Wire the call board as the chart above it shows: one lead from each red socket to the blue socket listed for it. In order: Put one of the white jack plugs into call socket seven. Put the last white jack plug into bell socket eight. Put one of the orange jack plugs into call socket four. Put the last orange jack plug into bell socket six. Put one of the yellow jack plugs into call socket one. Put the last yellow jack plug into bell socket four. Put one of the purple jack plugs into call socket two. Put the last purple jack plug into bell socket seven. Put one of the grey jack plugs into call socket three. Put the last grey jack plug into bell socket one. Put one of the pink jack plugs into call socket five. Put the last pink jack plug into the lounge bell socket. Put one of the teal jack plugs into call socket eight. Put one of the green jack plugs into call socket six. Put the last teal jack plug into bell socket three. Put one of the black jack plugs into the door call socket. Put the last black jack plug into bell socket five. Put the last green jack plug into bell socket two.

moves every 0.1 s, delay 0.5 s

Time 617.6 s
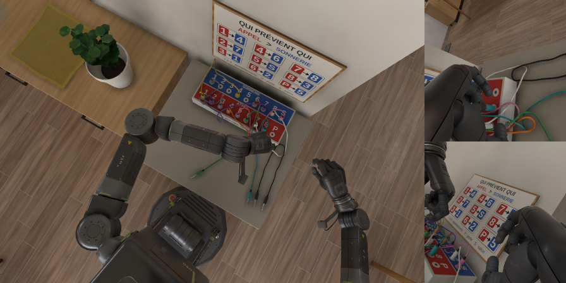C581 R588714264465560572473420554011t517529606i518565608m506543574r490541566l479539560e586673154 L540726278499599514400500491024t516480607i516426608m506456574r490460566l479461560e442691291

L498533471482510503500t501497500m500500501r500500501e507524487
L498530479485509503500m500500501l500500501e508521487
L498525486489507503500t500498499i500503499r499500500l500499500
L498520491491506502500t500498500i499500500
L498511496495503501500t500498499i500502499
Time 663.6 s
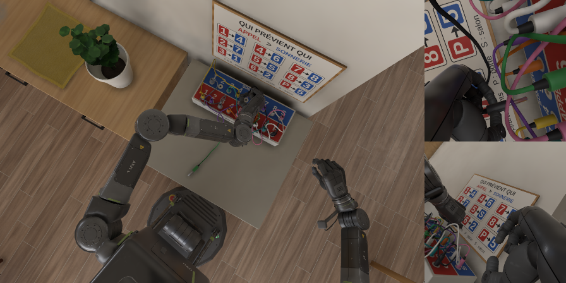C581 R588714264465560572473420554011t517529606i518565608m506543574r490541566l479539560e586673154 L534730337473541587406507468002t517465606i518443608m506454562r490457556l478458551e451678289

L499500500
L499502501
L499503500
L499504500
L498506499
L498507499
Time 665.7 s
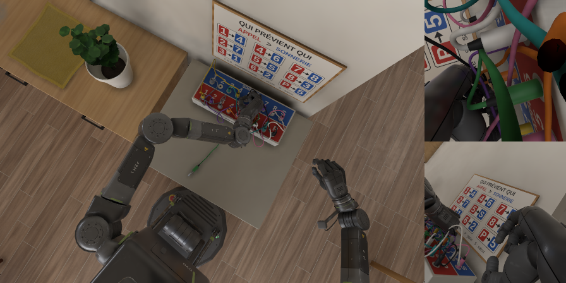C581 R588714264465560572473420554011t517529606i518565608m506543574r490541566l479539560e586673154 L534738337473541587406508467001t516464606i519443608m506454562r490457556l478458551e453684288

L496512499
L495514499
L494516499
L493518499
L493521499e503508498
L493524499
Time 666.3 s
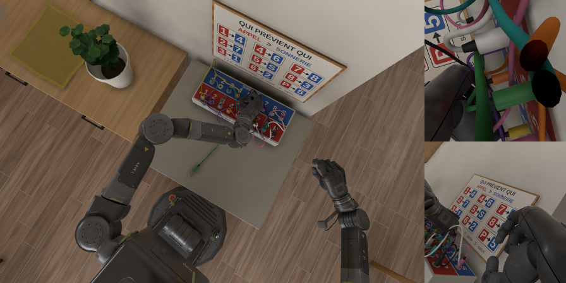C581 R588714264465560572473420554011t517529606i518565608m506543574r490541566l479539560e586673154 L534739337473541587406508467001t516464606i519443608m506454562r490457556l478458551e453685288

L493523499
L493526498
L493523498
hold
hold
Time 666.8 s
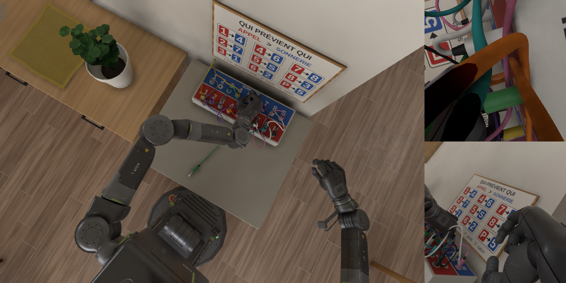C581 R588714264465560572473420554011t517529606i518565608m506543574r490541566l479539560e586673154 L534741337474542587406509467000t514464606i518443608m506454562r490457556l478458551e453686288

hold
L496509499
L498501499t508477485i505523483
L498500500t507483490i504517489m500501503r500501502l500501501
Lt504496499i500503497m500501506r500502506l501502505
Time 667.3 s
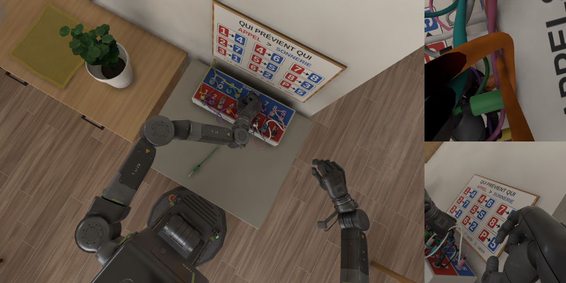C581 R588714264465560572473420554011t517529606i518565608m506543574r490541566l479539560e586673154 L534743337474543586406510467000t512464605i519443608m506454562r490457556l478458551e454687288

L498501499t503505502i499493500m500501510l501503506
Lt503507502i499492500m500501509l501502506
Lt503507502i499492501m500500507r500500502
Lt502505499i499495500m499500505r500500502
Lt502503499r500500502l500500502
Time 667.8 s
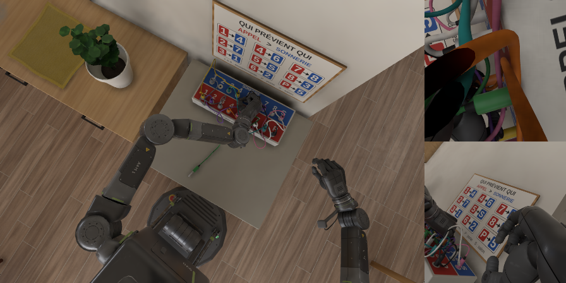C581 R588714265465560572473420554011t517529606i518565608m506543574r490541566l479539560e586673154 L534743337473543586406508467001t515465606i518443608m506455564r490457557l478459551e453687288

Li500499500r500500502
L498500499498500500500t500497499i500502499m500500499r500501502
L498498499493500499500t500491497i501507497m501500497r500501499l501499498
L497495499489500498500t501486495i502512495r500500497
L497492500487500497500t501487495i502512495m500500497l501499497
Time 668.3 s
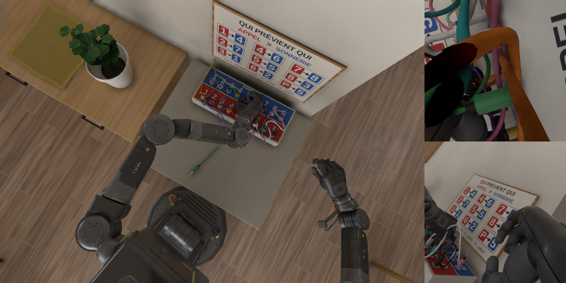C581 R588714264465560572473420554011t517529606i518565608m506543574r490541566l479539560e586673154 L534742337473542587406507467013t517473607i517433608m506457575r490459563l479461558e454686288

L498489501485500496500t501493497i501506498m500500497r500500497l501500497e490486505
L498487502483500496500t500496498i500502500m500500497r500500497l501500498
L498486503482501495500t499500500i500499501m500500497l500500498
L499488502481501495500t499502501i500498502m500500497r500499497l500500498
L499490502483501496500r500499500l500499499
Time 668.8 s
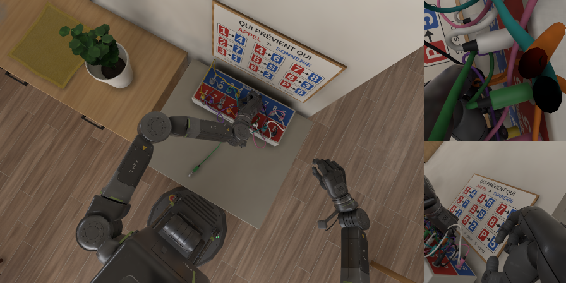C581 R588714264465560572473420554011t517529606i518565608m506543574r490541566l479539560e586673154 L534742337474553581406505467003t518466605i519440604m507457573r490459563l479460558e451685289

L499492501486501497500t499506502i499496502m500500506r500501504l500501503
L498494501489500497500r500501504l500501503
L498495500491500498500t500504500
Lr500500502l500500502
Lr500500502
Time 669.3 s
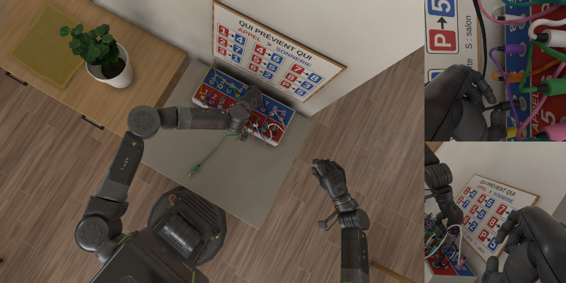C581 R588714264465560572473420554011t517529606i518565608m506543574r490541566l479539560e586673154 L534738337480578560406502467003t518466605i518439607m506457568r490459559l479460554e445679292

Lr500500502
Li500499499r500500502l501500502
hold
hold
hold
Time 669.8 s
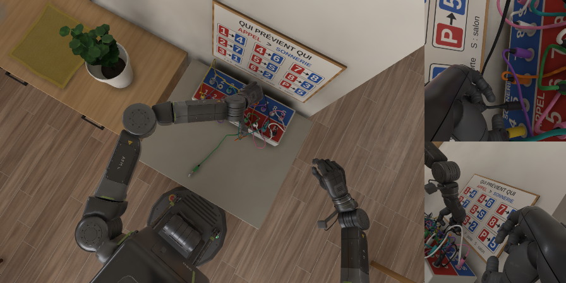C581 R588714264465560572473420554011t517529606i518565608m506543574r490541566l479539560e586673154 L534736337483586547406500467010t518471606i518435608m506457574r490460564l478461558e443677293

L500499500
Li500499501
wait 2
L499503499
L499506499
L499506499i499500500
L499505499
L499504499
Li500501500
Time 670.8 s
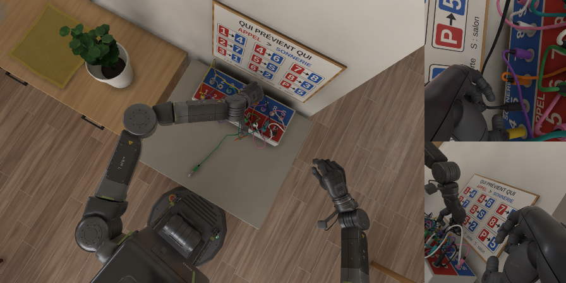C581 R588714264465560572473420554011t517529606i518565608m506543574r490541566l479539560e586673154 L534736337483586547406500467011t518471606i518434608m506457574r490460566l479461560e443677293

Lm499500501
Lt500498500i500503500
Lt500495500i501505500m500500501
Li501505500
Li501505499
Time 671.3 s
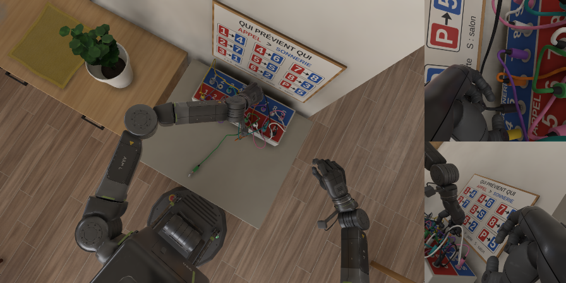C581 R588714264465560572473420554011t517529606i518565608m506543574r490541566l479539560e586673154 L535738336483586548406500467011t518471606i517434608m507456574r490460566l479461560e444678292

Li500505500
Lt500499500i500505500
Lt500498500i500505500
Lt500497500i501505499
Lt500501500i501505499
Li501505499
Lt500499500i500501500
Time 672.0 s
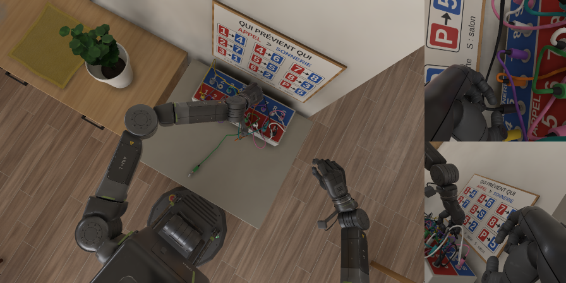C581 R588714264465560572473420554011t517529606i518565608m506543574r490541566l479539560e586673154 L535738336483586548406500467003t518466606i519441608m506456574r490460566l479461560e444679292

Lt500495498i500503498m500500499r500500499l500500498
Lt501492497i501505497m500500497r500500497l500500497
Lt501492496i501506496m500500497l501500497
L497503499t501492497m500500497r500500497l501499497
L497507499m500500497r500500497
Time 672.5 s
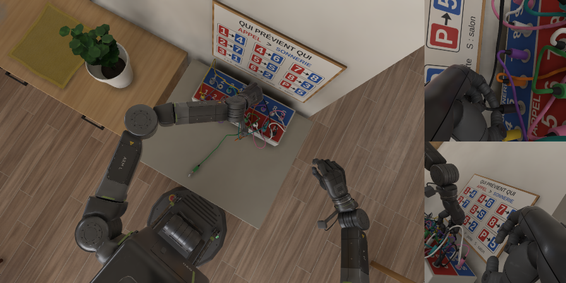C581 R588714264465560572473420554011t517529606i518565608m506543574r490541566l479539560e586673154 L535738336483586548406500467000t518466606i519448608m506456574r490460566l479461560e444679292

L497511499m500500497l500500498
L497514499499500500500m500500497r500500497l500500498
L497516500m500500497l500500498
L497517500
L497516499m500500497r500499498l500499498e503504499
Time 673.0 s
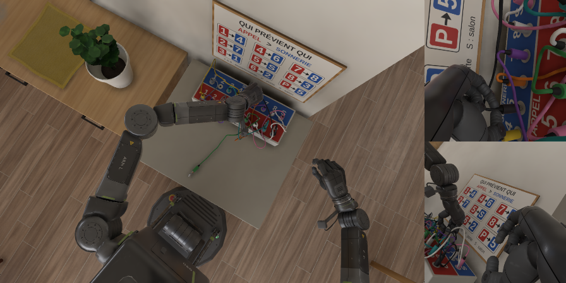C581 R588714264465560572473420554011t517529606i518565608m506543574r490541566l479539560e586673154 L535738336484586548405500467000t517464606i519448608m506456571r490460562l479460556e444679292

L497517499
Lm500500497r500499498
hold
Lr499499499l500499499
L497514499
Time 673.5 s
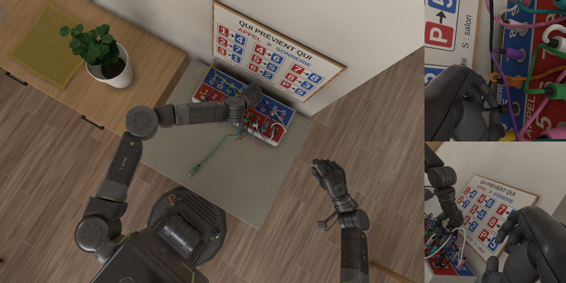C581 R588714264465560572473420554011t517529606i518565608m506543574r490541566l479539560e586673154 L535741336485587548405501467000t516464605i519447607m507455566r490460559l479460553e444681292

L498507499
L499500500r500499499
L499499500t502496498i501503499m500500502r500500501l500501501
Lt501502501i499494500m500501507r500501504l501502505
Lt501506502i498488501r500500506
Lt501507502i498487501m500501508r500501505l501501506
Lt501507502i499489501m500501505r500500502l500501504
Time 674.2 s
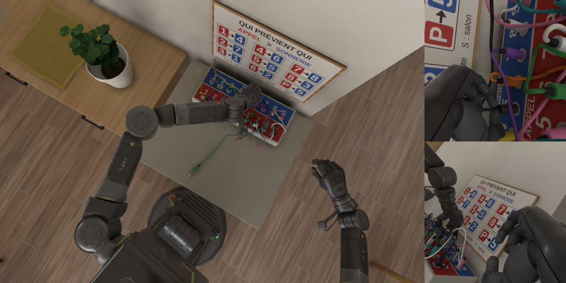C581 R588714264465560572473420554011t517529606i518565608m506543574r490541566l479539560e586673154 L535741337485587547406501467000t516464606i519447606m507455563r490458556l478458551e444680292

Lt500502499i499493501m499500505r500500502
Li499495501m499499505r500500502l500500502
Lt500502499i499493501m499498504
L499497500t499508500i498488500m500498503r500500502
L499495499t498512502i497482500r500501501
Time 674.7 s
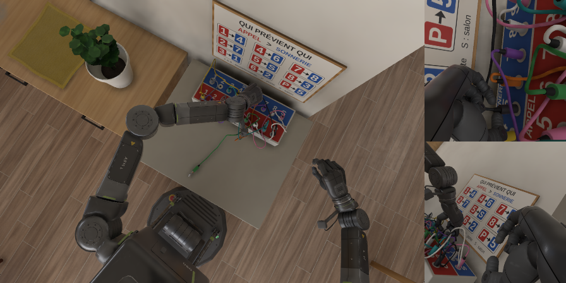C581 R588714264465560572473420554011t517529606i518565608m506543574r490541566l479539560e586673154 L535741337484587547405500467007t517470607i518438607m507457570r490459562l479460556e444679292

L500493498t498513505i497480504r500501501
L500492498i498484504
L500490497i499490504
L500489496i500497502m500501498
L501487495i500501501
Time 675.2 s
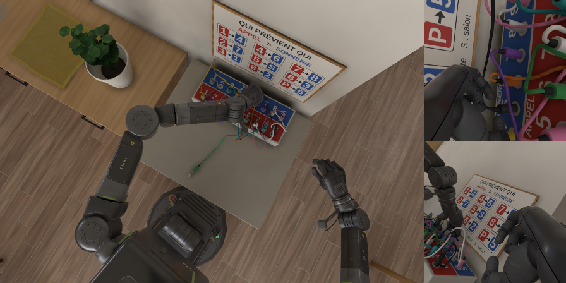C581 R588714264465560572473420554011t517529606i518565608m506543574r490541566l479539560e586673154 L535741336484587547405500467018t517475607i517428608m506457575r490459565l478461560e444679292

L501485494i500504501
L501485494i500505500
L501487495i500505500
L500491497i500504499
hold
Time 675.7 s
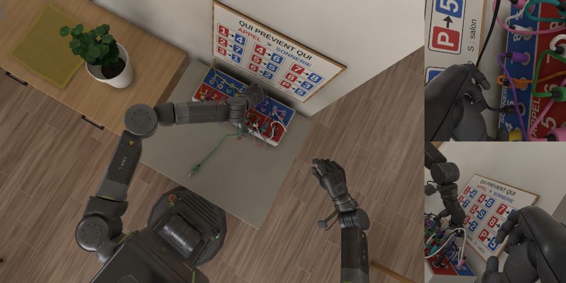C581 R588714264465560572473420554011t517529606i518565608m506543574r490541566l479539560e586673154 L535737335484587547405500467041t515488612i514407613m506456576r490460566l478461560e444677292

Li501501499
Li501501500
L499498498i500501500
L499492492
L499485484500501500500
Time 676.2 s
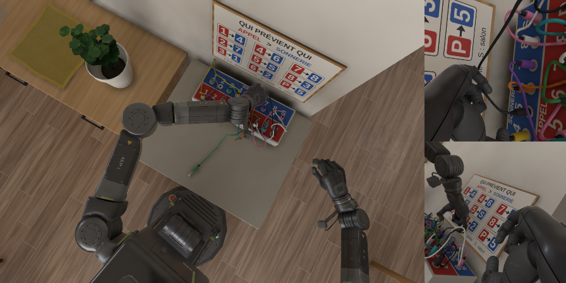C581 R588714264465560572473420554011t517529606i518565608m506543574r490541566l479539560e586673154 L536731333484587547405500467037t515488612i514416614m506457575r490460566l478461560e444674292

L493483475496505499500e487487503
L486486468491510498500
L479490466487513497500
L474496464485515497500t500498496i501502496
L471500465484517498500t501492495i502508495
L469504465483518499500t502489496i502511496
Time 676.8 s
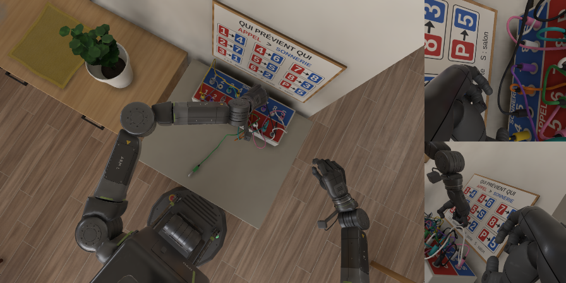C581 R588714264465560572473420554011t517529606i518565608m506543574r490541566l479539560e586673154 L536728329484587547405500468035t515488612i515419613m506457575r490460566l478461560e443673293

L469507466483517500500t501489498i501510498e468509502
L469509467483517501500t501490499e472509500
L470511468483517503500i501505500
L469513469483517504500t499505499i500502499m500500499l501500499
L469518470483517504500t500503499i501505499m500500497r500500498l501500498
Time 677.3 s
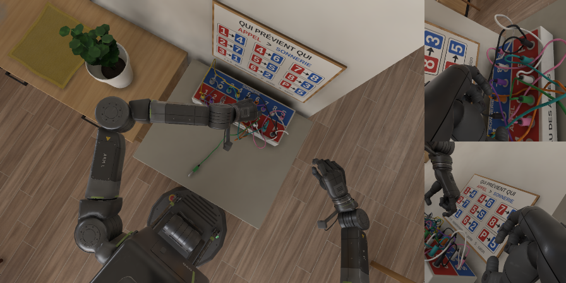C581 R588714264465560572473420554011t517529606i518565608m506543574r490541566l479539560e586673154 L526724310497596529400500492031t516485609i516422609m506457575r490460566l478461560e425671296

L470518471484517505500t500501500i500502500m500499500r500500501l501500500
L471521471484517506500m500500501r500500501l500500501
L472522472485517507500t501496501l500500501
L474525474486517508500t500498499i500502499e505514500
L476527475486517509500t501498500i500500501
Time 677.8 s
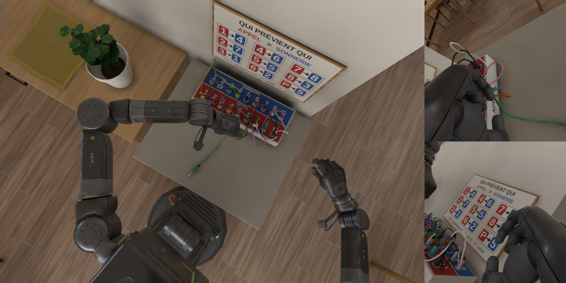C581 R588714264465560572473420554011t517529606i518565608m506543574r490541566l479539560e586673154 L511730292499600500403499523013t517473606i517433608m506457574r490460566l479461560e411677296

L480527480488515509500t500499499i500502499
L484525485491513508500t500499500i500499500
L489522489493510506500
L493517493495507505500
L497510497497504503500
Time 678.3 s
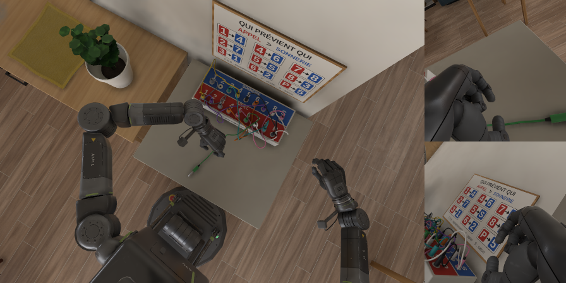C581 R588714264465560572473420554011t517529606i518565608m506543574r490541566l479539560e586673154 L495741276485595475415500552011t517472607i518435607m506457574r490460566l479461560e408686295

L499503499
hold
hold
L494502494501499500500
L489505489501498500500
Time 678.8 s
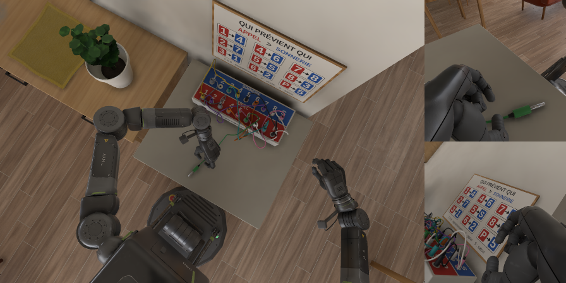C581 R588714264465560572473420554011t517529606i518565608m506543574r490541566l479539560e586673154 L488754268466587465428500569010t517471606i518435607m506457574r490460566l479461560e415694294

L485509487500498500500
L485511487500498500500e486501498
L488513490e491502498
L493513494e496504498
L497514497e500508498
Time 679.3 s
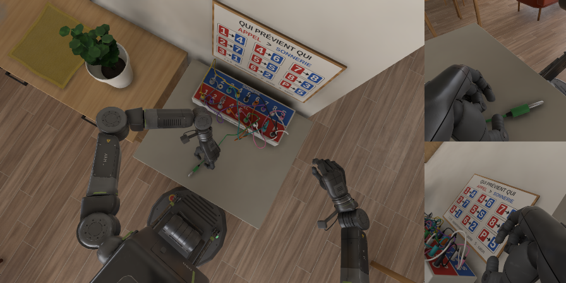C581 R588714264465560572473420554011t517529606i518565608m506543574r490541566l479539560e586673154 L487755267465587464429500570010t517471606i518435607m506457574r490460566l479461560e415695294

L499513499e502506499
L499508499
L499504500t500498501i500502501
Lt499496501i500504501
hold
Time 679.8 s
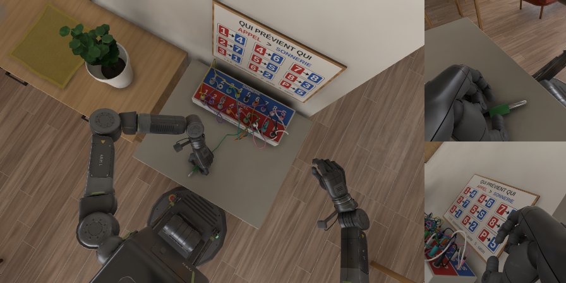C581 R588714264465560572473420554011t517529606i518565608m506543574r490541566l479539560e586673154 L481762261466587464427500568010t517471606i518435607m506457574r490460566l479461560e409696293

L498504500i500504501
Lt499497500i500504500
Li500504501
Lt499497500i500504501
Lt499498499i500503499
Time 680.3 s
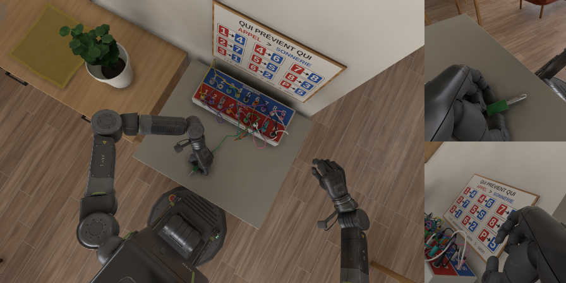C581 R588714264465560572473420554011t517529606i518565608m506543574r490541566l479539560e586673154 L481764261466587464427500568009t519470606i518436607m506457574r490460566l479461560e410698293

Lt500487493i502512493m500500497r500500498l500500498
Lt501478487i504520487r500500497
Lt502477485i505521486m500500497r500500497l501500497
Lt502478486i504520487m500500497r500500497
Lt502478487m500500497r500500497l501499497
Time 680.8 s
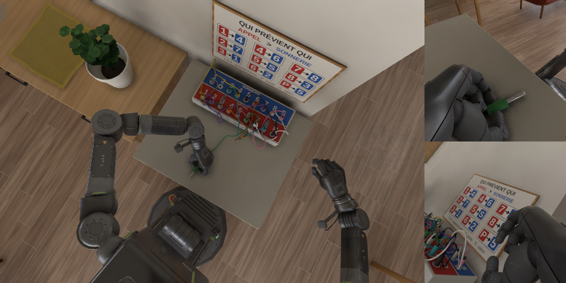C581 R588714264465560572473420554011t517529606i518565608m506543574r490541566l479539560e586673154 L481764261466587464427500568004t519467606i518440607m506457574r490460566l479461560e410698293

Lm500500497r500500497
Lm500500497r500500497l500500498
L498501500500499500500i504521487m500500497r500499497l500500498
L498495501502498498500
L498487503505496496500m500500497r500499498l500499498
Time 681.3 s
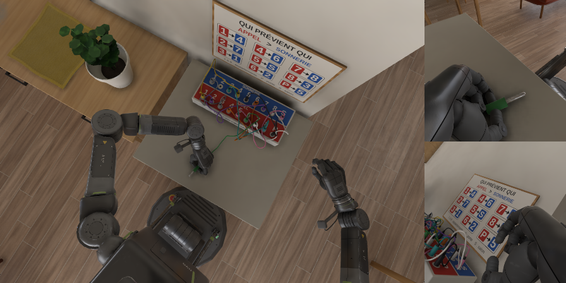C581 R588714264465560572473420554011t517529606i518565608m506543574r490541566l479539560e586673154 L481765261466587464427500568000t519464604i519442605m506457570r490460563l479461557e410698293

L500478507508494493500t502480488i504520487m500499498r500499498l500499498
L501473511509492492500t502484491i503517490m500499498r500499498l500499498
L502470514510491492500t502488494i503513493m500499498r500499498l500499498
L503470517512490491500t502492495i502510494
L504471520513490491500m500499499r499499499l500499499
